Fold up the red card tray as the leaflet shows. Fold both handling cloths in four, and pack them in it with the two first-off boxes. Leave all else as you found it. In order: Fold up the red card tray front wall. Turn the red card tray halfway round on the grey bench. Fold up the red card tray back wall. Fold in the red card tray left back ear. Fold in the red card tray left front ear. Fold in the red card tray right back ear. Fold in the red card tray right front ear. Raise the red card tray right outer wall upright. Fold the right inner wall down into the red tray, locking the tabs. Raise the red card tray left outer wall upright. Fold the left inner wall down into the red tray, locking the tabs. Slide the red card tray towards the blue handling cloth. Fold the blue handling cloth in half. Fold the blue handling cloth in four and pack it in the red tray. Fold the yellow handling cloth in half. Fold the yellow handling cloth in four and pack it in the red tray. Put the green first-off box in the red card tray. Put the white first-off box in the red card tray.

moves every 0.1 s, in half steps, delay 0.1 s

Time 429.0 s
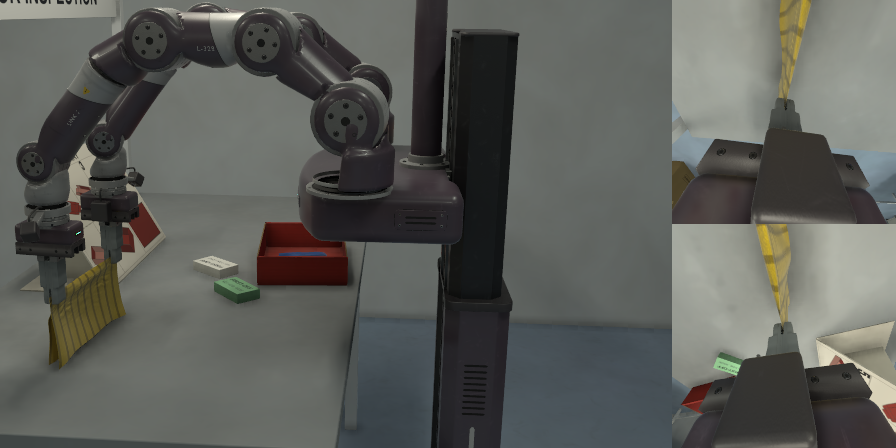C515 R393617614500600500401500517002e440509623 L384617559500600500599500483002e434512552

R502482501 L503482499
hold
R502498501
hold
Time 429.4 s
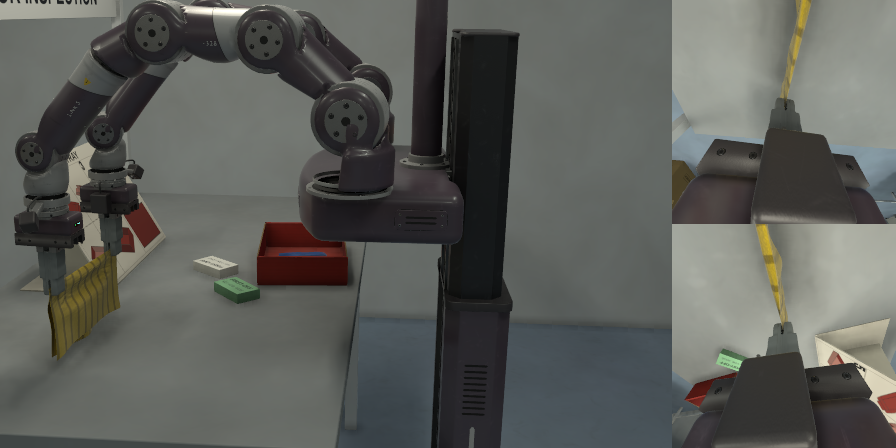C515 R393614614500600500401500517002e441507623 L384614559500600500599500483002e435509552

hold
hold
hold
hold
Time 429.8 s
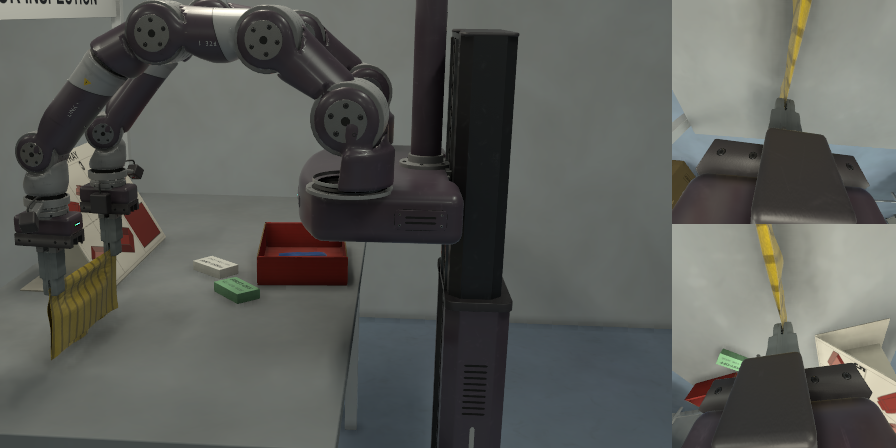C515 R393614613500600500401500517002e441507623 L384614559500600500599500483002e435509552

hold
hold
hold
hold
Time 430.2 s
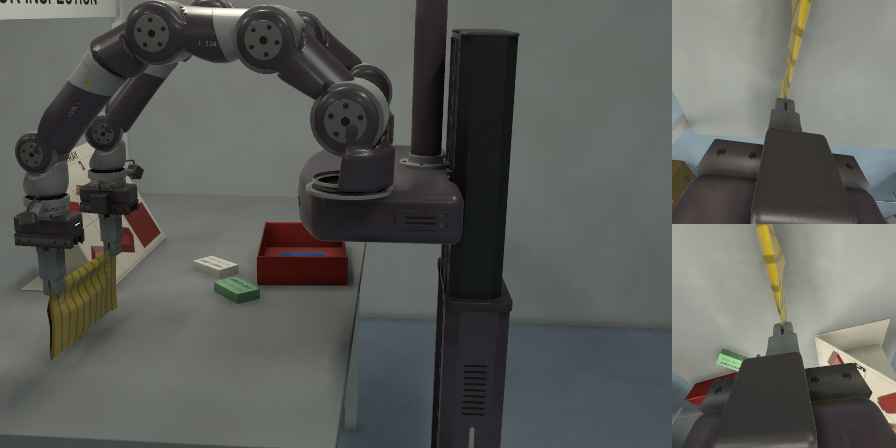C515 R393614613500600500401500517002e441507623 L384614559500600500599500483002e435509552

hold
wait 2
R502500501 L502500501
R504508500 L504508500
R506518501 L507518499
